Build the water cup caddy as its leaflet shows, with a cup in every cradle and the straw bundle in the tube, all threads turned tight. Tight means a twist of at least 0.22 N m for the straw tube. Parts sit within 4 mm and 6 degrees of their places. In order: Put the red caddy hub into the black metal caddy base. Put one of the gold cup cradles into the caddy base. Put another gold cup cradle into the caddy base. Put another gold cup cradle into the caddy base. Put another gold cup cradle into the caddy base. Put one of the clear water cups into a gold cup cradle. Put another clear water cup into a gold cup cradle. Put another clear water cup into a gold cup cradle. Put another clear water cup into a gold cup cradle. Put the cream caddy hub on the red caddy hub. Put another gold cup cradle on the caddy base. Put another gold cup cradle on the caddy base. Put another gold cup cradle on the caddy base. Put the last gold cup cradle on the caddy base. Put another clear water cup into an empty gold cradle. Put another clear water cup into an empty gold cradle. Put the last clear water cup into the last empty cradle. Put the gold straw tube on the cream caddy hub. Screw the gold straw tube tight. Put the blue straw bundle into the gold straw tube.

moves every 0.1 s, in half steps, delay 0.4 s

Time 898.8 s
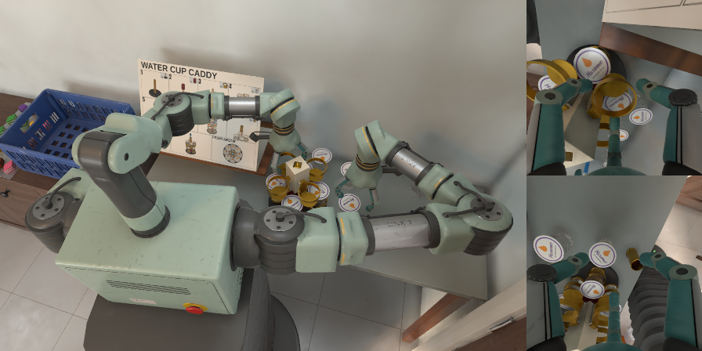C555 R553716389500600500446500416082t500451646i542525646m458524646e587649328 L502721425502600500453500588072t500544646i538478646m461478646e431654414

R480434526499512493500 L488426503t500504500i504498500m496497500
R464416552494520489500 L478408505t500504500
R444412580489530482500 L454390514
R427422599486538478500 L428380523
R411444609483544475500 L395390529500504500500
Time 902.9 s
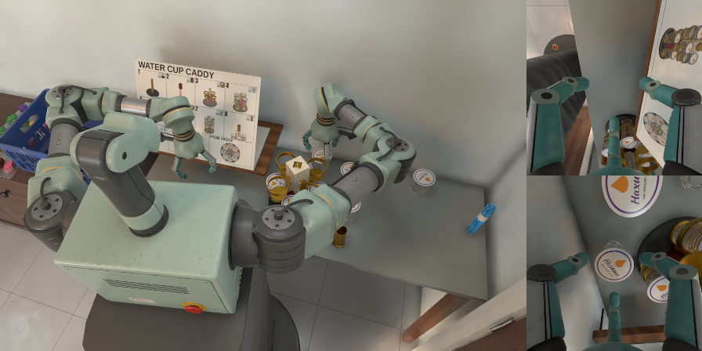C555 R534734444500600500417500444082t500451646i542525646m458524646e563666380 L431717420500600500478500598082t500549646i542476646m457475646e362649421

R498536499t500504500i496498500m504498500
R499536497t500512500i490494500m510494500
R499530497t500512500i490494500m510494500
Rt500504500i495497500m505497500
Rt500512497i482490495m518490495
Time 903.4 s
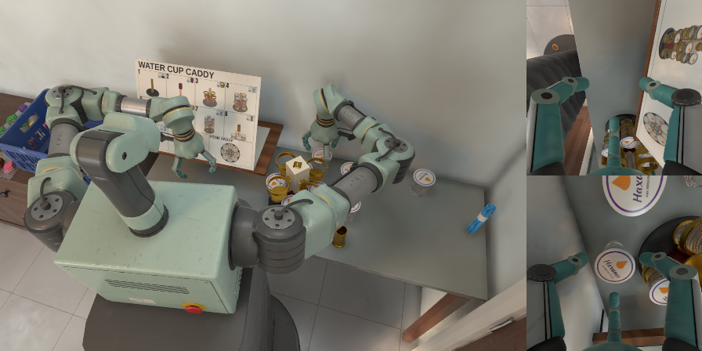C555 R533736444500600500417500444082t500451646i542525646m458524646e562667380 L431717420500600500478500598082t500549646i542476646m457475646e362649421

Rt500525491i468481485m531482485
R498498499t500532486i460477477m539478477
Rt500530488i463479480m536480480
Rt500527490i465480482m534481483
Rt500525491i467480484m532482484
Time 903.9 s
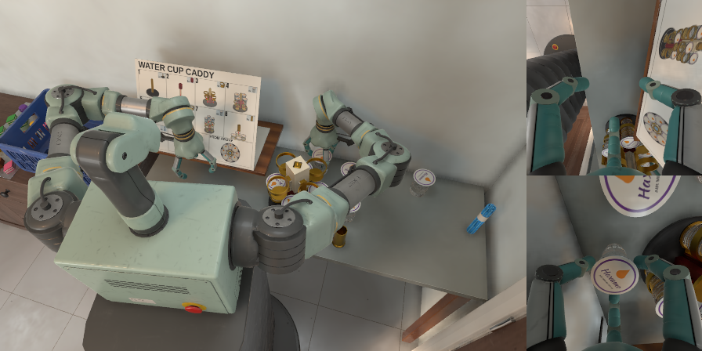C555 R533742444500600500417500444061t500462646i533519646m467519646e561670380 L431717420500600500478500598082t500549646i542476646m457475646e362649421

Rt500524491i468481484m531482485
Rt500524492i469481485m530483486
Rt500523492
hold
Ri470482486
R497484497
R497464497
R497436497
R496410494
R494390493
R492376490
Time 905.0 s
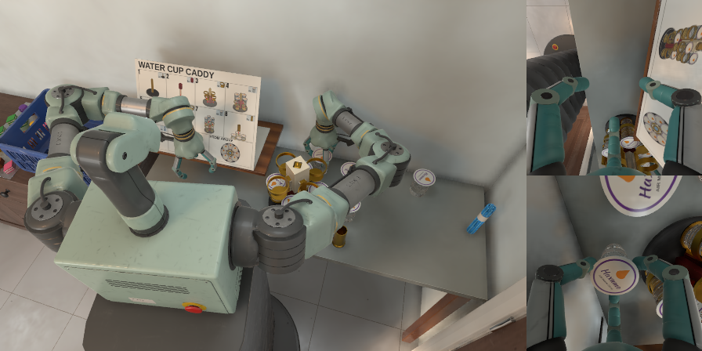C555 R533742444500600500417500444058t500463645i532519646m469518645e561670380 L431717420500600500478500598082t500549646i542476646m457475646e362649421

R486366483500498500500
R480358476500494500500
R472352465500488500500
R464350453500480500500
R453354439498474499500
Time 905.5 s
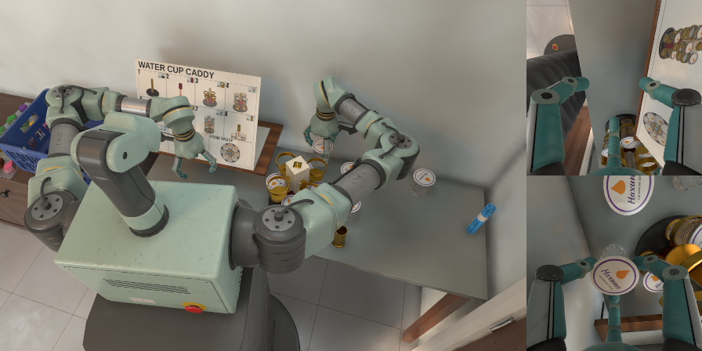C555 R533725444500600500417500444058t500463645i532519646m469518645e564661380 L431717420500600500478500598082t500549646i542476646m457475646e362649421

R441364427498468499500
R430380416498462499500
R421398407500458500500
R411420401500452500500
R402444396500446500500
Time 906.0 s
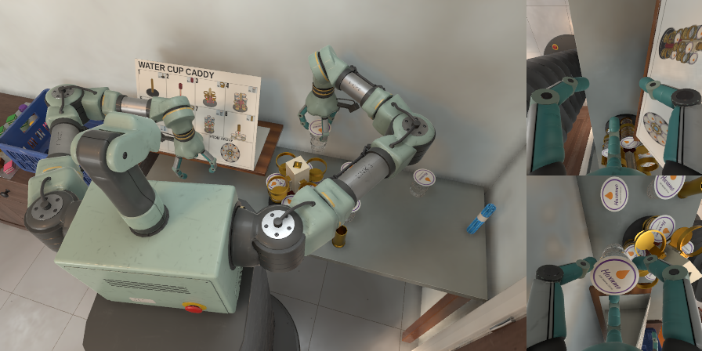C555 R527697437500600501423500436058t500463645i532519646m469518645e567645378 L431717420500600500478500598082t500549646i542476646m457475646e362649421

R396476394498444499500
R395510398498442499500
R407544410497448501500
R425570427499454502500
R454580451499466502500
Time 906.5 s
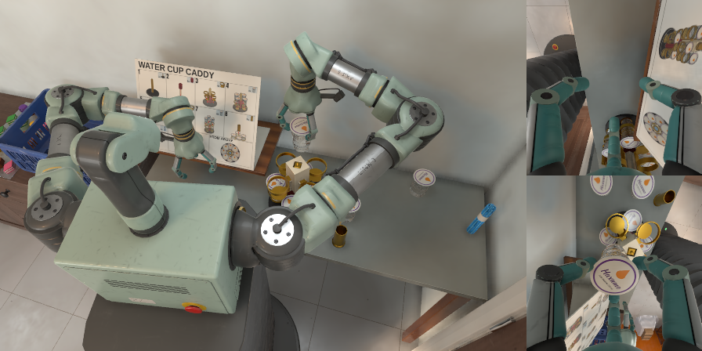C555 R512677419500600501445501416058t500463645i532519646m469518645e567634378 L431717420500600500478500598082t500549646i542476646m457475646e362649421

R483576475499480502500
R500556491
R503532497
hold
hold
